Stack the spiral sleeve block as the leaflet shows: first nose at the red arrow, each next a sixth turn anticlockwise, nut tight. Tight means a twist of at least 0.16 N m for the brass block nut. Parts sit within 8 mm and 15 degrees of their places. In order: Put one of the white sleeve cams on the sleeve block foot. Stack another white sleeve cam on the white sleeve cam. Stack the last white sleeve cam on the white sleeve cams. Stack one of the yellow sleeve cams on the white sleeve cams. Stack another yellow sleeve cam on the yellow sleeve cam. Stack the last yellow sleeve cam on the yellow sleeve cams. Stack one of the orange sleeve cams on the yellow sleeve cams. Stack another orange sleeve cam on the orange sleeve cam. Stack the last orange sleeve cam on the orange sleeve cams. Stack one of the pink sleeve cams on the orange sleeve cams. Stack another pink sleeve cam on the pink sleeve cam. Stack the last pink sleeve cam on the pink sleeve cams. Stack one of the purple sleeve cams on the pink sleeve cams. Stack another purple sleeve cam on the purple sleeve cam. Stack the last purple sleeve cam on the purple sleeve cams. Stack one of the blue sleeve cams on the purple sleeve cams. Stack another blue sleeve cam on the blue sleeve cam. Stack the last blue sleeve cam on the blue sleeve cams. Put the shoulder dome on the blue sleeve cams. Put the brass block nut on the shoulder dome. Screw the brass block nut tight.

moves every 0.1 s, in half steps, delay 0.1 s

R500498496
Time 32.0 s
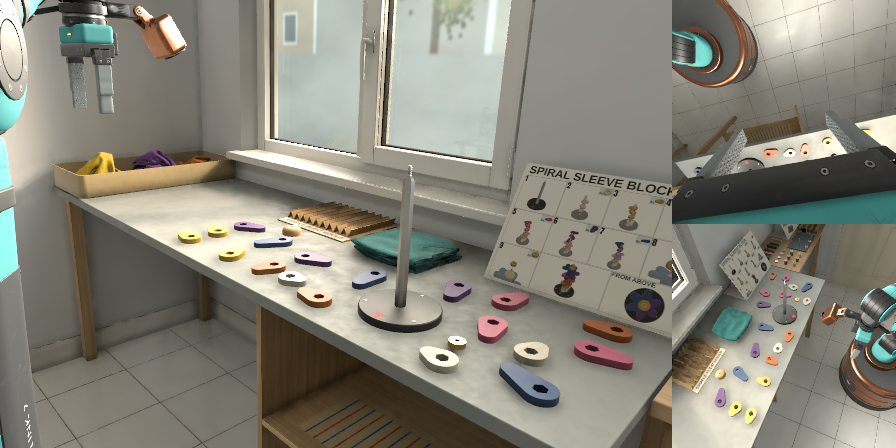C516 R400519473500600500432500573110

B503502500
B510507500
R500498500 B521515500
B532523500
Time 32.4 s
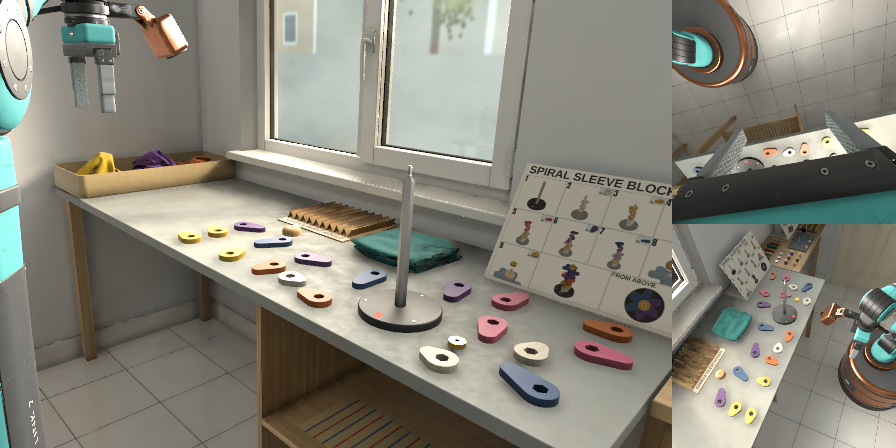C516 R401519477500600500432500573110

B541529500
B547533500
B551536500
B554538500
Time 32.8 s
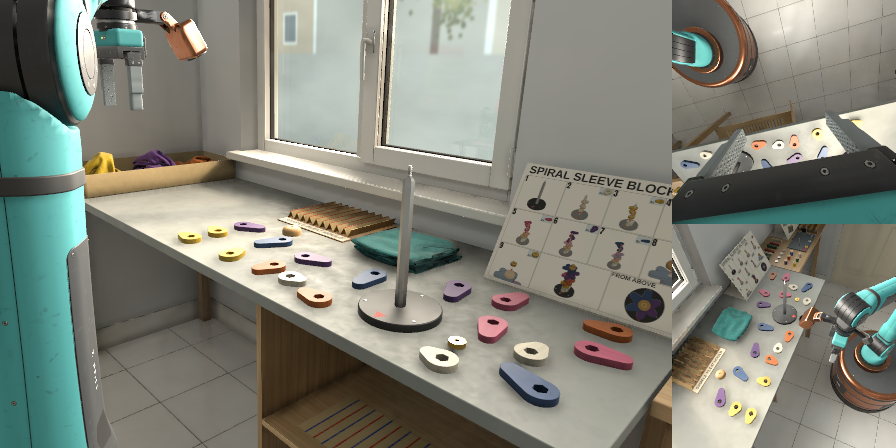C516 R405519497500600500432500573110

B554538500
B551536500
B546533500
B540528500
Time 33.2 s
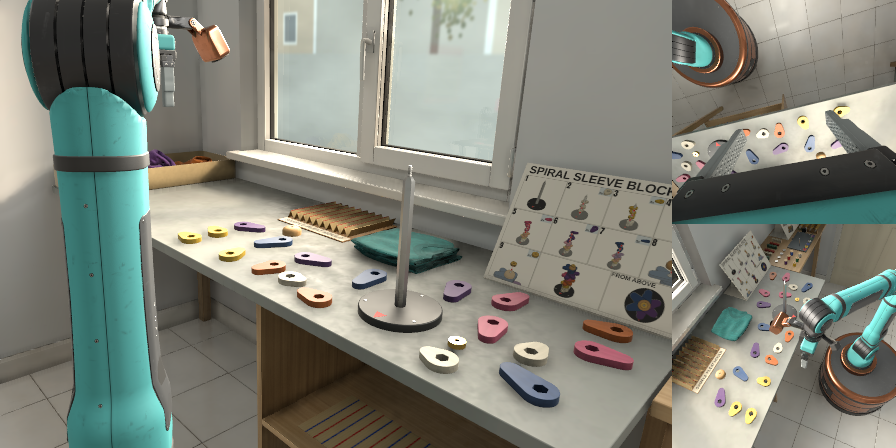C516 R411519526500600500432500573110

B532522499
B522515499
B511508500
hold
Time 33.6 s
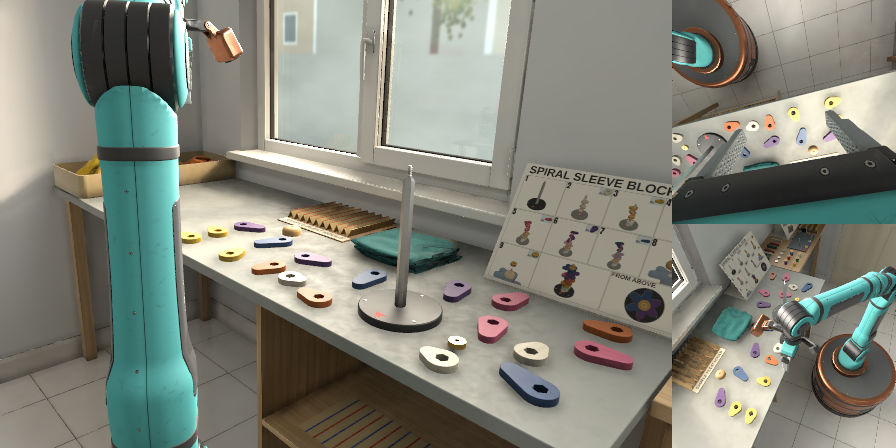C516 R414519538500600500432500573110

hold
hold
hold
hold
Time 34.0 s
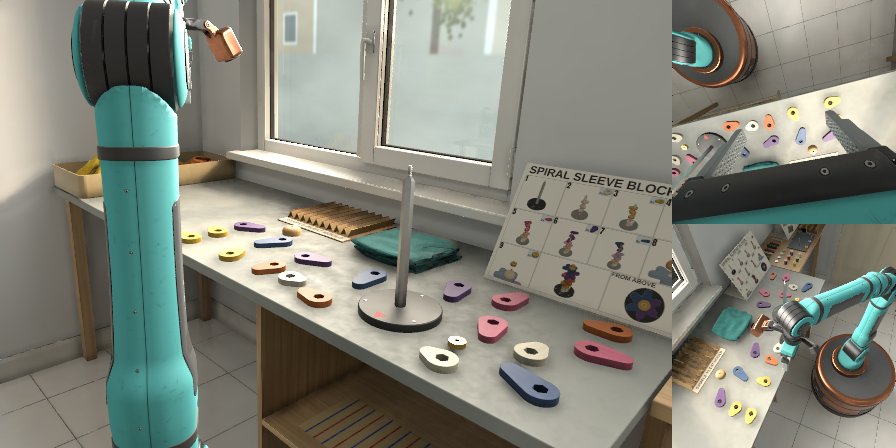C516 R414519538500600500432500573110

hold
R523504483500500500462
R549512468499498503500
R585522446497498503500
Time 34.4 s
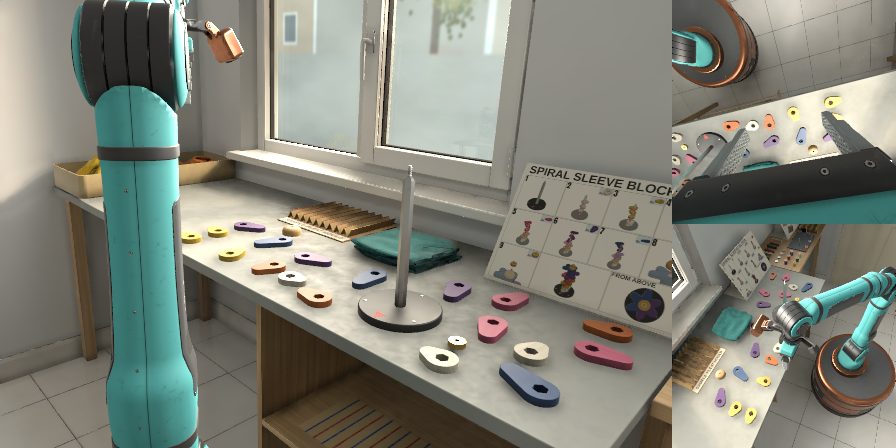C516 R415520537500600500432500573090

R611530430497496503500
R632536421495496504500
R640538416495496504500
R646540413495496504500
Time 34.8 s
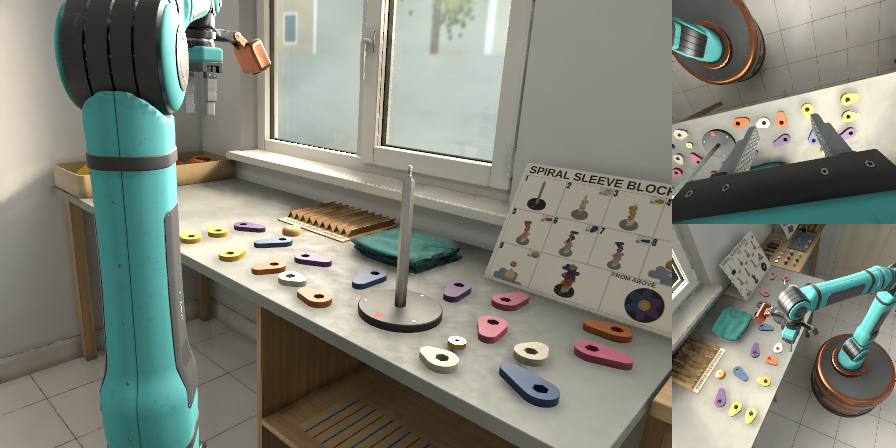C516 R436525525497600497430500572072

R645540411495494504500
R647542411
R647542411496494502500
R647542411494496502500
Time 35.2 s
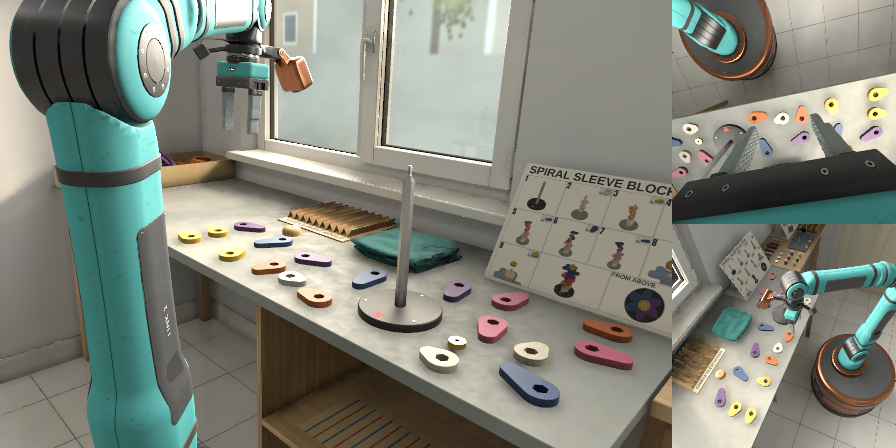C516 R456532513494600495429499570072

R647540413494496502500
R647540413494496502500
R647542413494494502500
R647542413494494502500
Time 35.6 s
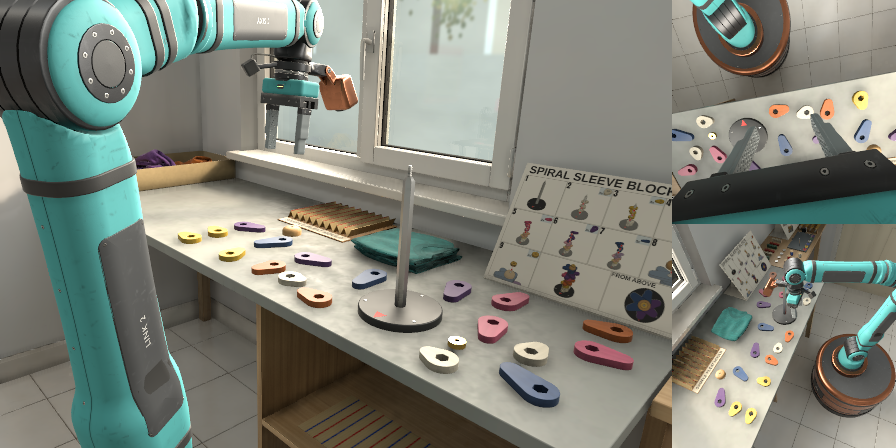C516 R483539498491599492427499568072

R647542413493494503500
R648542414493496503500
R648544414493496503500
R648546414493494503500
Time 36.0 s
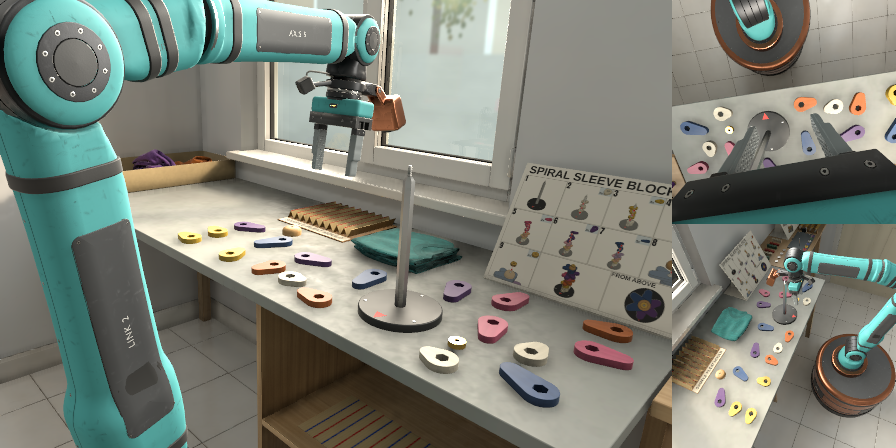C516 R504546486489599489425499566072

R649550416493494503500
R649554421493494503500
R648560423491494504500
R648566430489492505500
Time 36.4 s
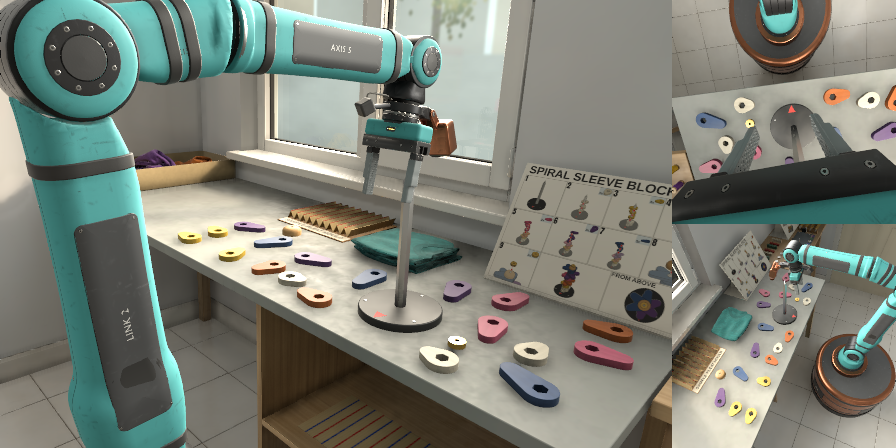C516 R527554473486598485423499564072

R646572435488492507500
R644580440486492508500
R644586445486492508500
R641590448486492508500
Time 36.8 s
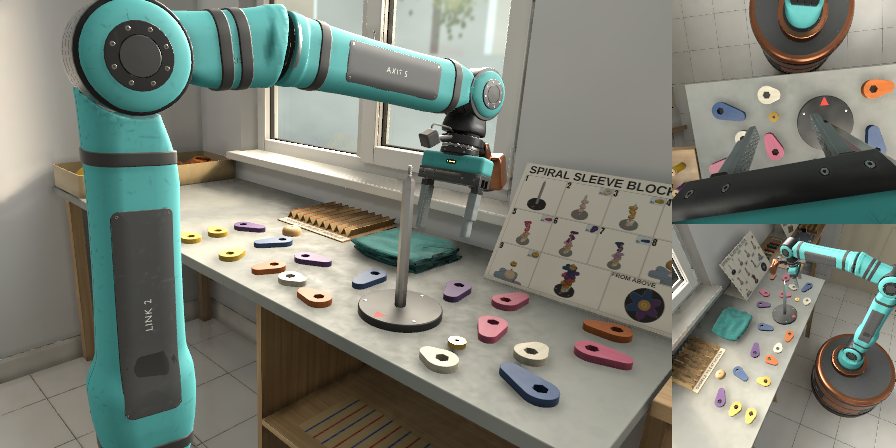C516 R554568461482596478421499561072

R638594451486492508500
R634600453486492508500
R630606457485492506500
R614614462487492506500
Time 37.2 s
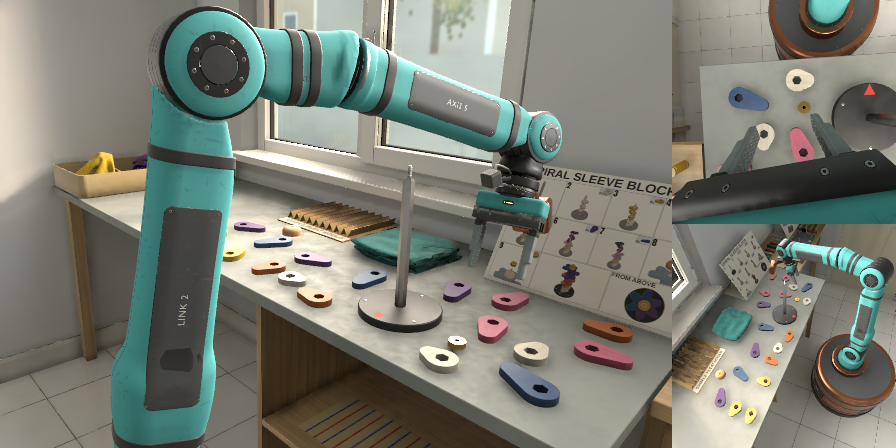C516 R575584453478593470418499558072

R594616470489494505500
R563606479
R536584489496496502500
R514552496
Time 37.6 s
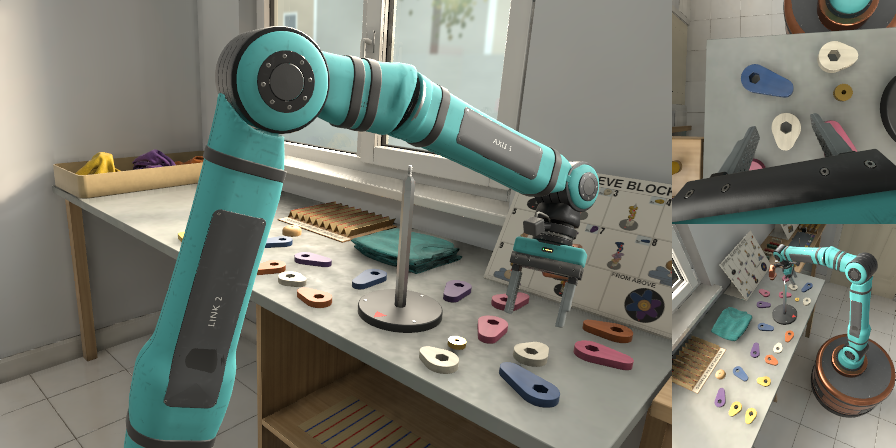C516 R588601449476591465417499555072

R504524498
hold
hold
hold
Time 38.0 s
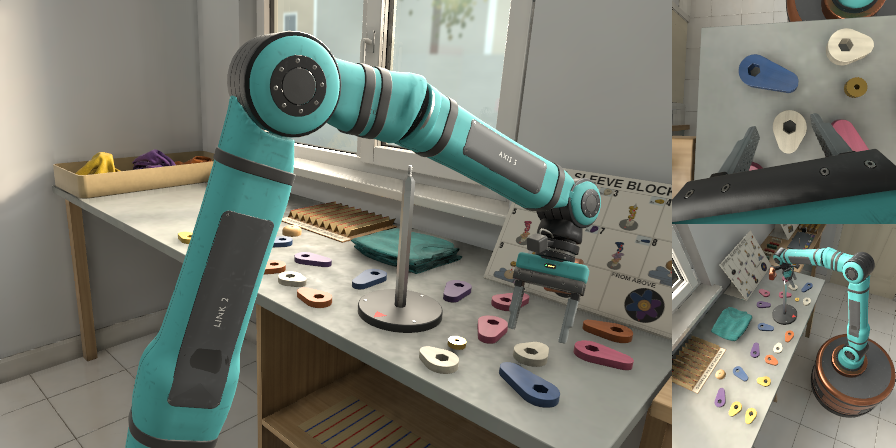C516 R589605449476591465416499555072

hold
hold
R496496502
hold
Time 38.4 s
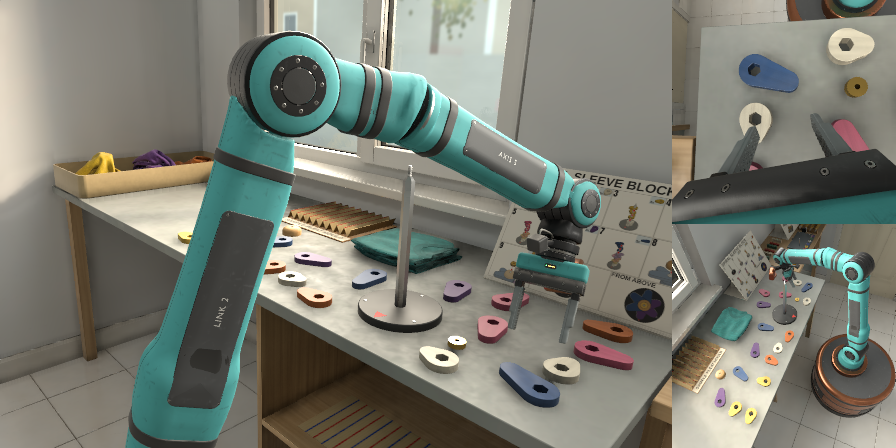C516 R589605449476591465416499555072

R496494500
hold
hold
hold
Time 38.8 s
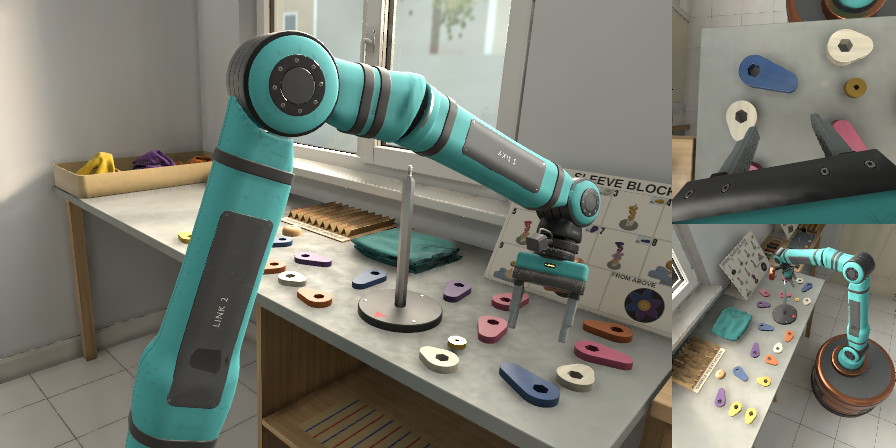C516 R588604449477591465416499555072

R498498501
R499498498
R509498485
R519498468499498498500
R531500450
R538500438500496500500
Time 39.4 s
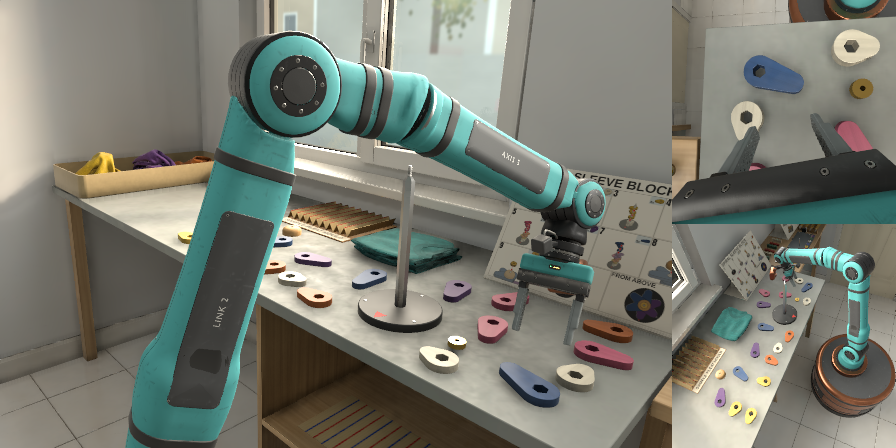C516 R590604446477591465416500554072

R541502432
R539504433500496500500
R530510448
R520518465
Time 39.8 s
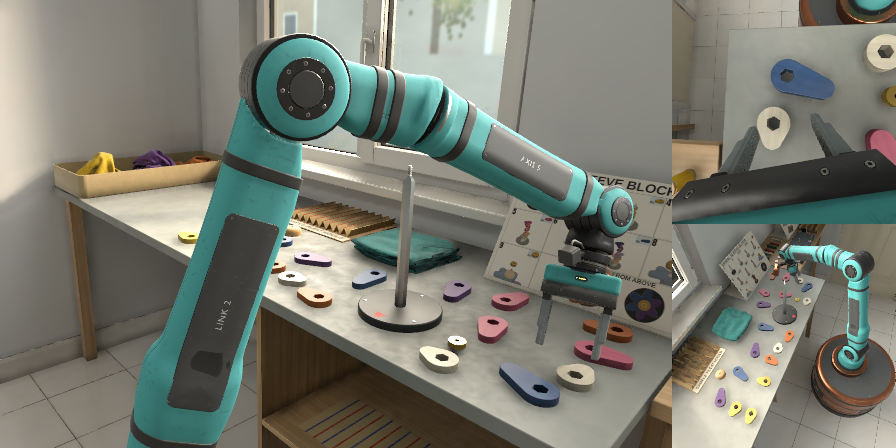C516 R598605435477591465415499553072

R511528480
R503534492
R499536498
R498530501
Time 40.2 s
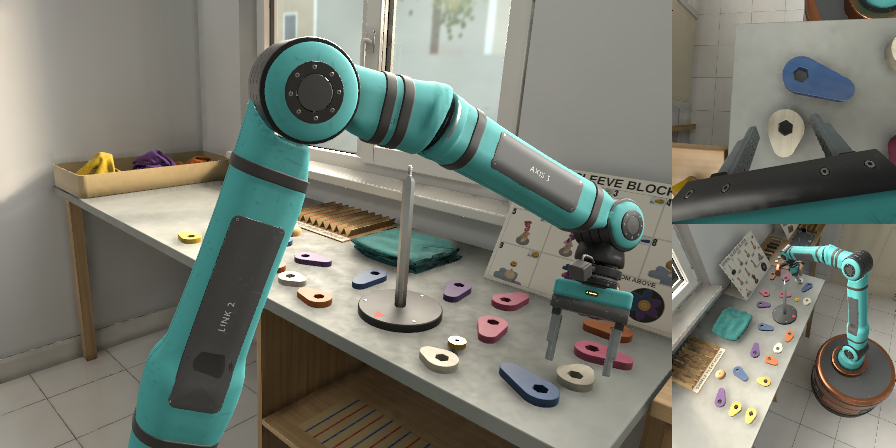C516 R599611432478591464415500552072

R498522501
R497514499
R497508499
hold
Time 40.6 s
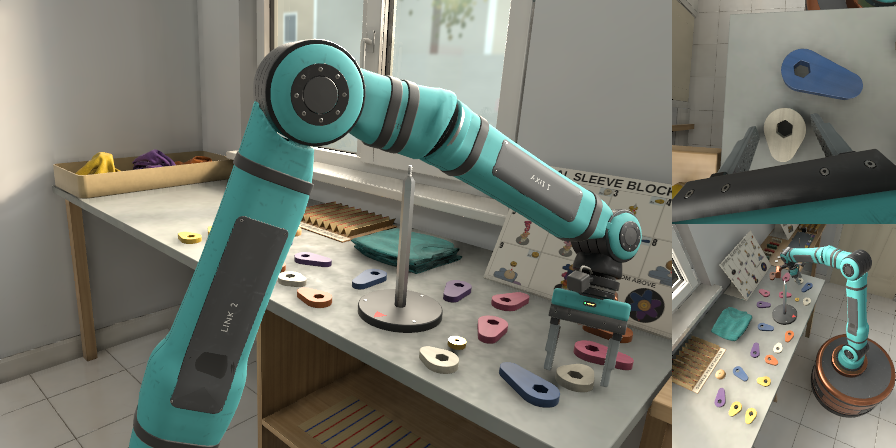C516 R599614432478591464415500552072

hold
R498498501500500500477
hold
hold
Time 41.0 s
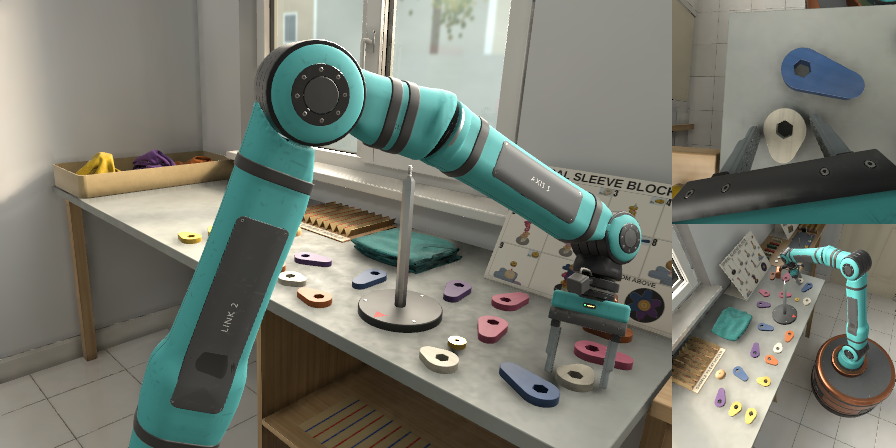C516 R599614432478591464415500552055

hold
hold
R498496501500500500494
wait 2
R497480499
R496458502500502500500
R487422510499516498500
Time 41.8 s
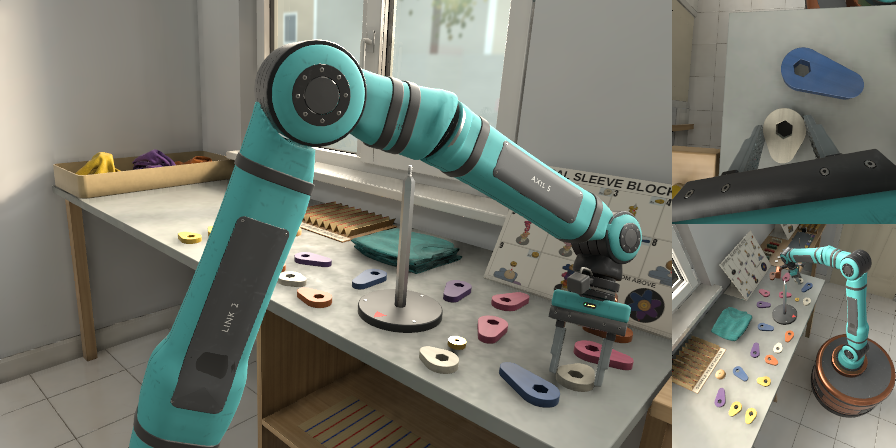C516 R599613432477591464415499552055

R473392523499534498500
R451370543500564500500
R432364560500588500500
R418368572501608502500
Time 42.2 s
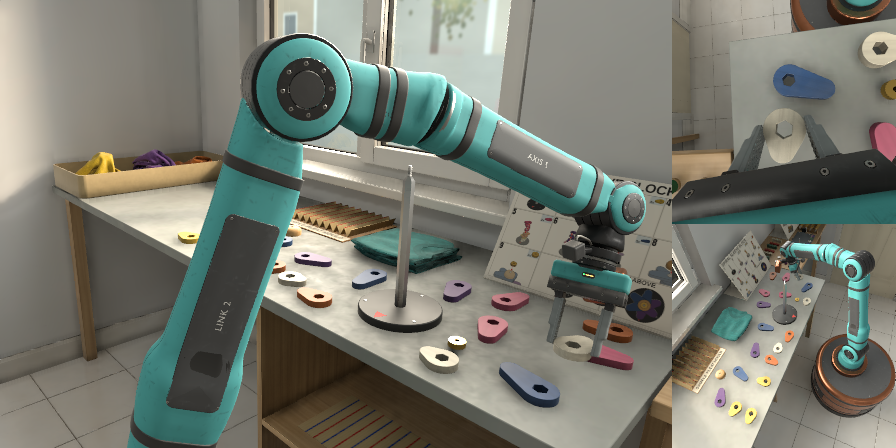C516 R595597437471591470428500570055

R412374579501618502500
R409380583501624502500
R409382583501624502500
R409384583501624502500
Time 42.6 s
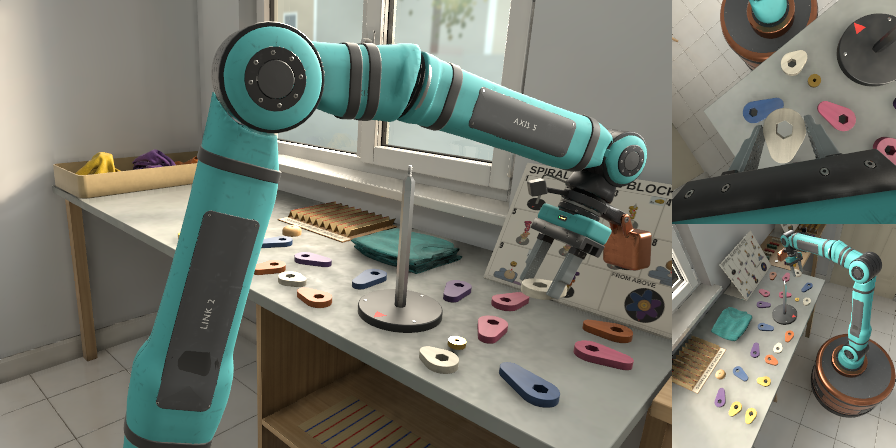C516 R583579448460591490476500597055

R409384583501624502500
R412386584503626501500
R412388584503626501500
R414388583503624501500
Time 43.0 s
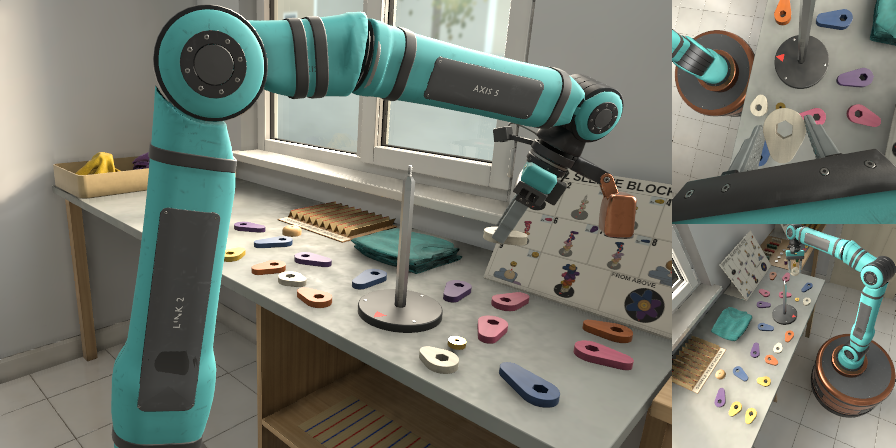C516 R569561461463591518544500590055

R413390581503622501500
R416396578503618501500
R420402576503614501500
R422414573502608499500
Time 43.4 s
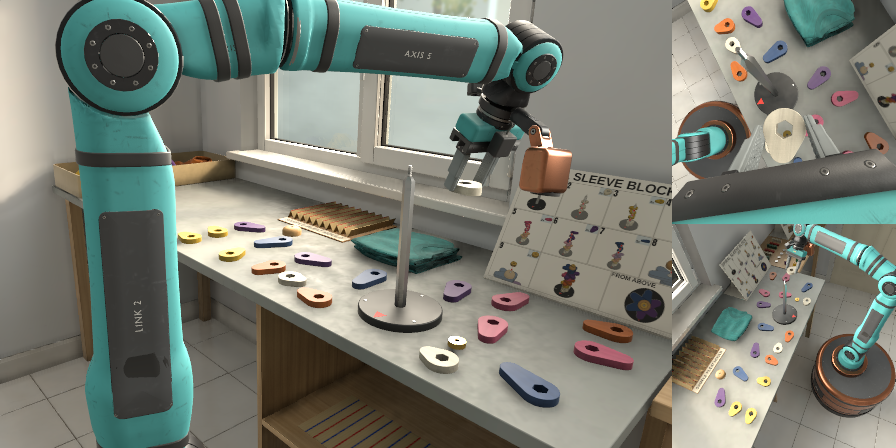C516 R554542476486591539594500534055

R423428570502604499500
R426452567502594499500
R434478559503584501500
R448506546503564501500
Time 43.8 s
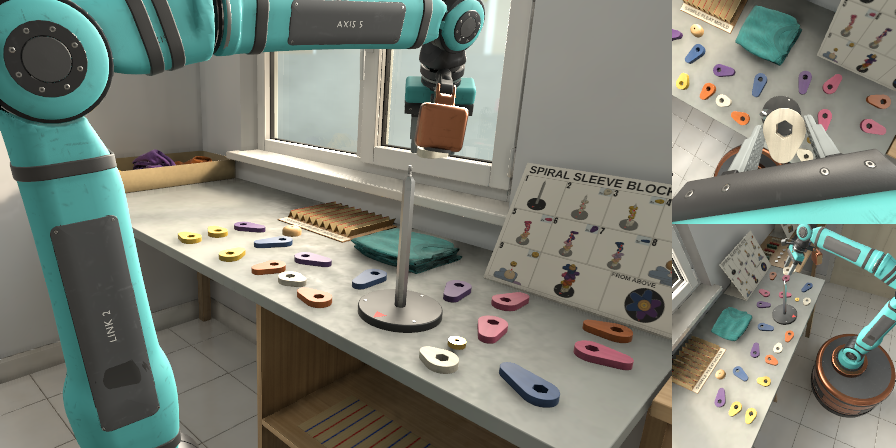C516 R542532487510591540597499477055

R466526532503544501500
R481526517
R490516507500510500500
R496504500
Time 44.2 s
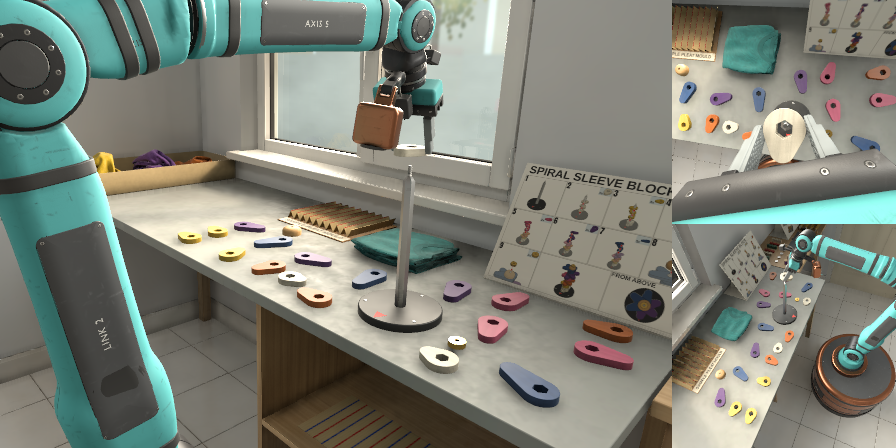C516 R537535492519590538589500455055

hold
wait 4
R498500496
hold
hold
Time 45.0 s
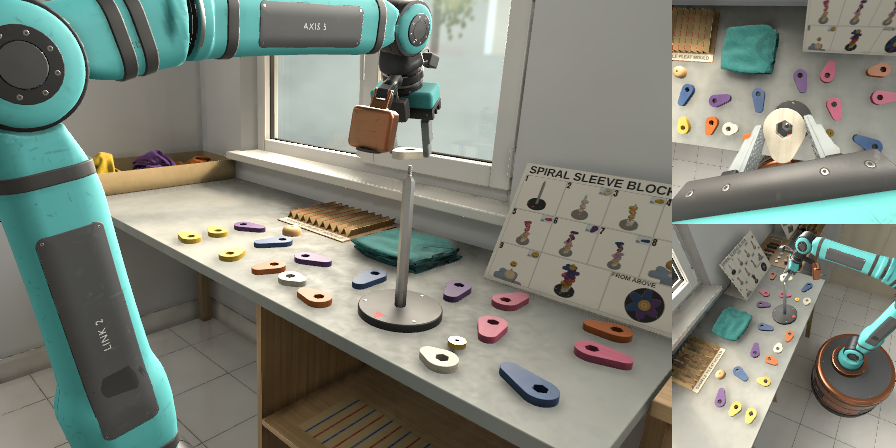C516 R536535492520591537589500453055

R499498498
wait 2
R500520500500502500500
R498542501
R498556501
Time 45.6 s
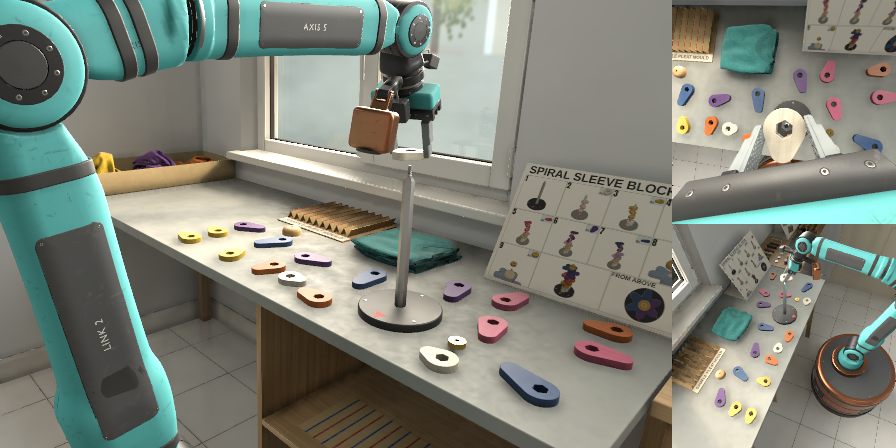C516 R537537492520591537588500453055

R497554499500502500500
R499548498
R499544498
R499548498504500498500
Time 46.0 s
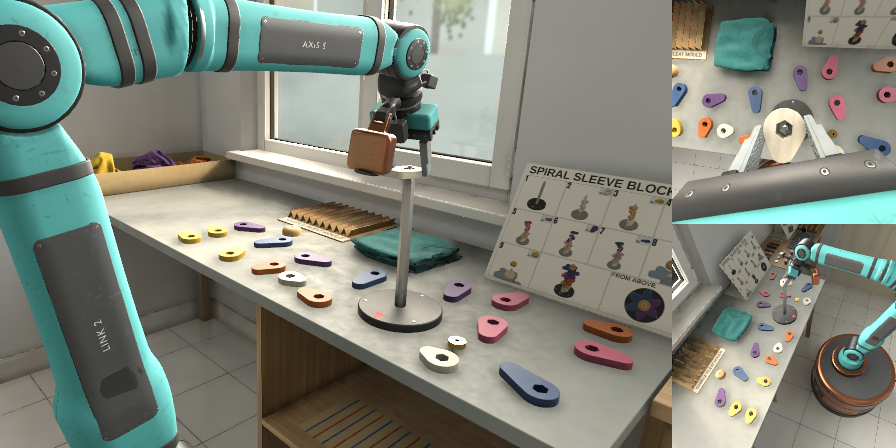C516 R537545493520591537588500452055

R496562500507500497500
R497582499519500489500
R497602497530500485500
R496624500538500482500
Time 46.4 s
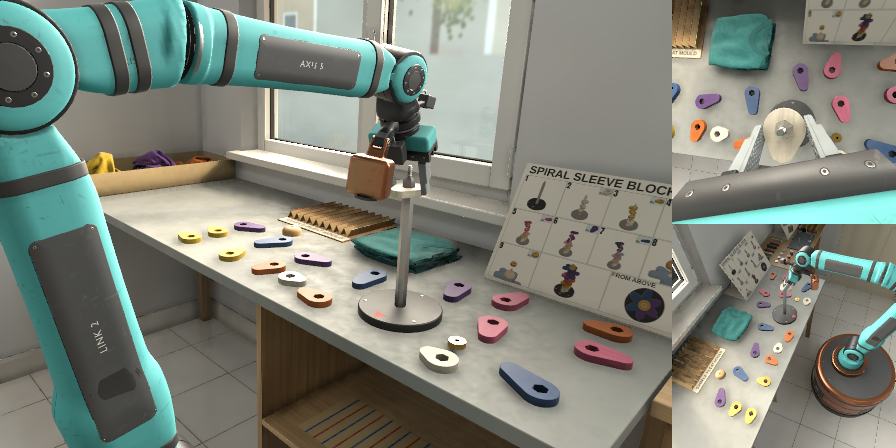C516 R537555493522589540588500452055

R495636498537500480500
R497644497527502486500
R497646497516502491500
R497648497
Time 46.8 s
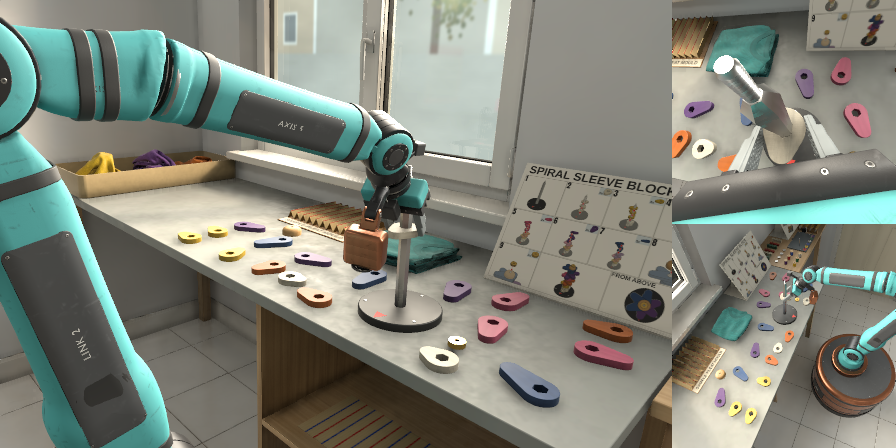C516 R537575493531576557588500453055

R497646499500500500500
R497630499495500504500
R497610499492500506500
R497578499492500506500
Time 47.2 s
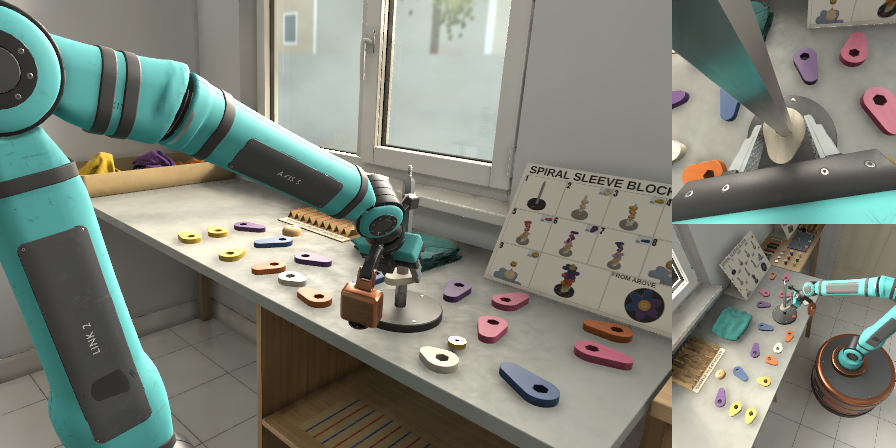C516 R537599493532575558588500452055

R497552499492500506500
R496526500
hold
hold
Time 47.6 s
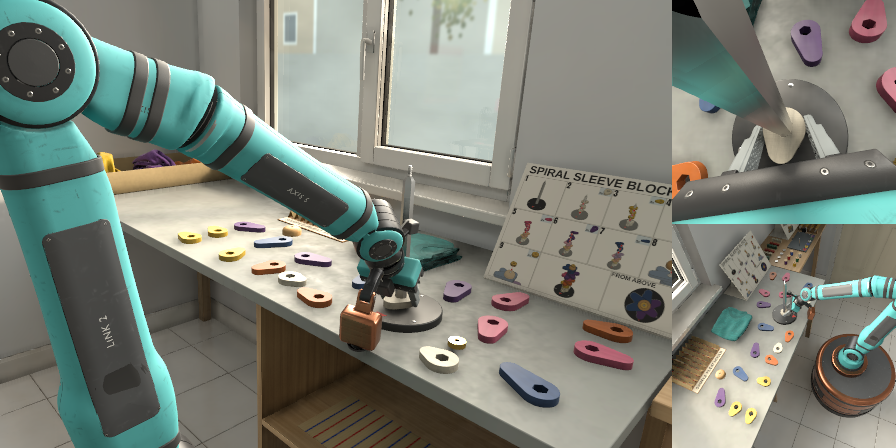C516 R537610493530578555588500452055

R497500499
hold
hold
R497498499500498500518
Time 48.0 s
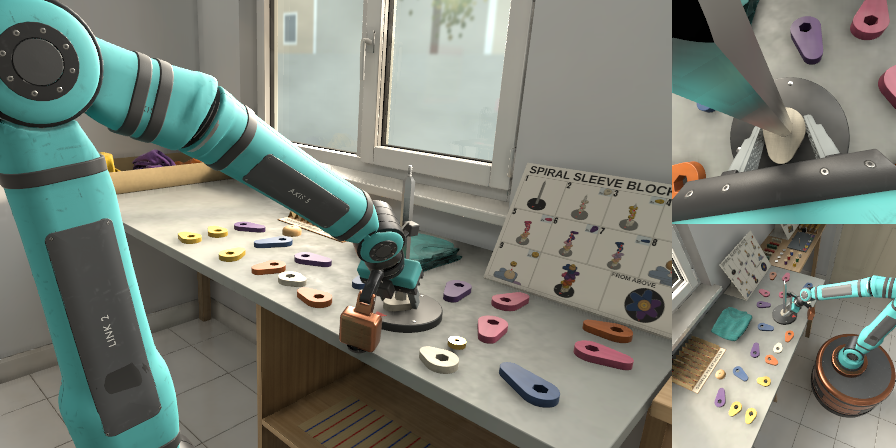C516 R537610493530578554588500452055

hold
R497496499
hold
R496486491500498500500
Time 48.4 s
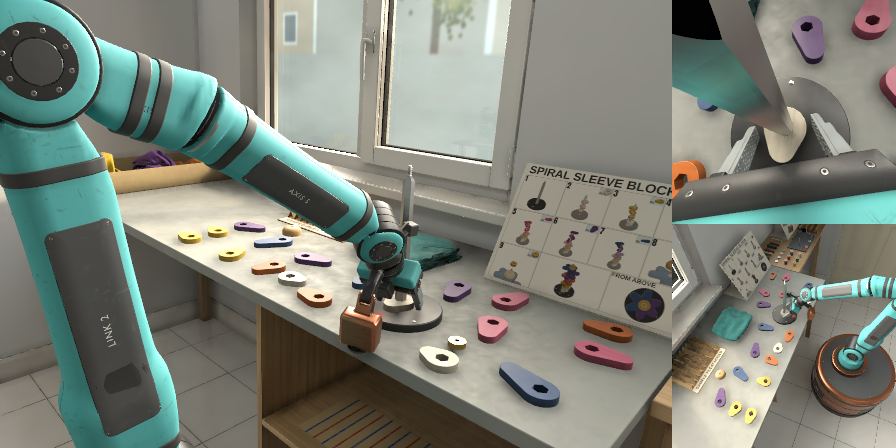C516 R537610493530578555588500453073

R490468476500494500500
R489454459498478501500
R490450447496454502500
R501456441494428502500
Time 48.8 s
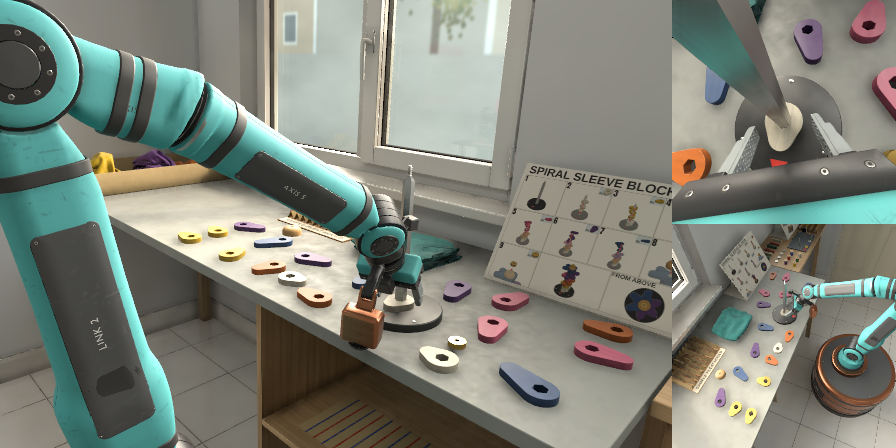C516 R535606488526579556591500458073

R509464440492404501500
R516472436491388499512
R520478435491378499500
R519482433490374498500
